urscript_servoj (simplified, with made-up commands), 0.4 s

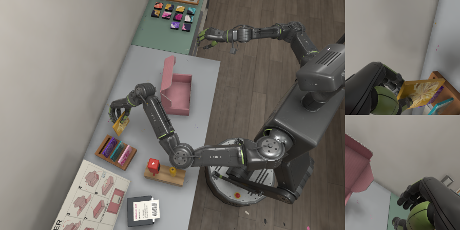R joints 66 52 -63 114 35 -50 48, 580 -148 1077, 47 19 -86, 81 31 50, 23, tips 15 28 125, 21 66 125, 4 66 125, -13 66 121, -27 68 109. L joints 74 39 -54 71 24 -91 8, 630 432 1066, -15 61 -78, -99 -12 9, 2, tips 18 -36 124, 26 -53 125, 4 -53 125, -13 -52 122, -27 -51 109. Torso joints 451. Base. Camera 166 612 2025, 27 -33 -90, -78 -62 -1
right: servoj([1.1559, 0.9159, -1.0989, 1.9867, 0.6138, -0.8656, 0.8426])
right: rq_move(195)
right: set_thumb([0.015, 0.028, 0.125])
right: set_index([0.021, 0.066, 0.125])
right: set_middle([0.004, 0.066, 0.125])
right: set_ring([-0.013, 0.066, 0.121])
right: set_little([-0.027, 0.068, 0.109])
left: servoj([1.2924, 0.6891, -0.9477, 1.2368, 0.4177, -1.5919, 0.1341])
left: rq_move(250)
left: set_thumb([0.018, -0.036, 0.124])
left: set_index([0.026, -0.053, 0.125])
left: set_middle([0.004, -0.053, 0.125])
left: set_ring([-0.013, -0.052, 0.122])
left: set_little([-0.027, -0.051, 0.109])
set_torso([0.451])
set_base([0.000, 0.000, 0.0000])

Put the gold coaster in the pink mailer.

right: servoj([1.1555, 0.9152, -1.0991, 1.9856, 0.6131, -0.8651, 0.8425])
right: rq_move(194)
right: set_index([0.021, 0.066, 0.126])
left: servoj([1.2911, 0.6910, -0.9789, 1.6498, 0.4674, -1.9603, 0.2094])
left: rq_move(255)
left: set_thumb([0.015, -0.064, 0.112])
left: set_index([0.020, -0.038, 0.119])
left: set_middle([0.004, -0.047, 0.122])
left: set_ring([-0.012, -0.047, 0.119])
set_base([0.000, 0.000, 0.0001])
